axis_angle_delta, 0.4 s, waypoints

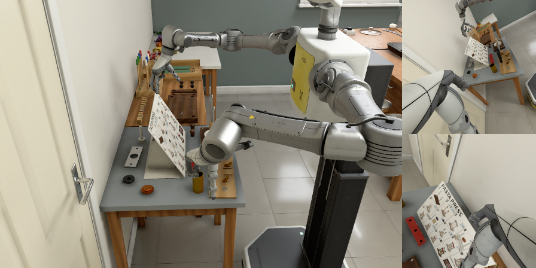R 644 -343 362, -28 -13 -95, 87 39 -31, 104, tips 9 -10 133, 26 112 135, 6 113 135, -11 43 72. L 503 414 373, 0 0 -100, -50 87 0, 104, tips 9 9 133, 25 -111 135, 7 -112 135, -11 -43 71. Base. Camera 533 1208 1007, -3 -86 -51, -100 3 0

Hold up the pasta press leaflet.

right position: 3.5 1.8 -2.1; rotation: -0.16 0.38 -0.91 11.1; gripper: 7.9; thumb: 0.3 1.5 0.0; index: 0.0 -1.2 0.1; middle: 0.0 -1.5 0.0; ring: 0.0 0.0 0.1
left position: 0.0 0.0 0.0; rotation: 0.05 0.26 0.96 0.3; gripper: 10.3; thumb: 0.0 0.0 0.0; index: 0.0 0.0 0.0; middle: 0.0 0.0 0.0; ring: 0.0 -0.1 -0.1
base: 0.0 0.0 0.0
